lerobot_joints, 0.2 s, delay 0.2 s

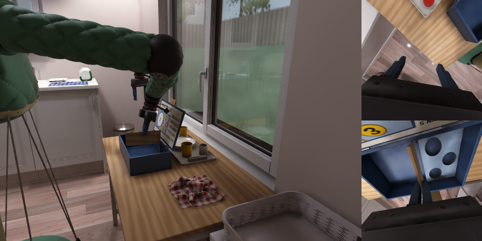R joints 82 18 -109 101 93 -73 77, 607 88 146, -26 -1 -96, 9 -100 -1, 5. L joints 83 75 -97 114 82 -77 -14, 648 470 254, 0 0 -100, -82 -58 1, 80. Torso joints 722. Base. Camera 447 -1022 531, 29 92 -28, 95 -30 0
{"right_j1.pos": 81.9, "right_j2.pos": 18.3, "right_j3.pos": -108.8, "right_j4.pos": 101.3, "right_j5.pos": 93.1, "right_j6.pos": -73.1, "right_j7.pos": 76.6, "right_grip.pos": 5, "left_j1.pos": 82.6, "left_j2.pos": 74.8, "left_j3.pos": -97.5, "left_j4.pos": 114.3, "left_j5.pos": 81.9, "left_j6.pos": -77.3, "left_j7.pos": -14.3, "left_grip.pos": 73, "t1.pos": 722.1, "forward.pos": 0.0, "left.pos": 0.0, "turn_left.pos": 0.0}

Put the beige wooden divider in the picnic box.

{"right_j1.pos": 81.1, "right_j2.pos": 17.8, "right_j3.pos": -111.1, "right_j4.pos": 101.7, "right_j5.pos": 88.3, "right_j6.pos": -70.1, "right_j7.pos": 78.8, "right_grip.pos": 0, "left_j1.pos": 82.6, "left_j2.pos": 74.8, "left_j3.pos": -97.5, "left_j4.pos": 114.3, "left_j5.pos": 81.9, "left_j6.pos": -77.3, "left_j7.pos": -14.3, "left_grip.pos": 73, "t1.pos": 722.2, "forward.pos": 0.0, "left.pos": 0.0, "turn_left.pos": 0.0}
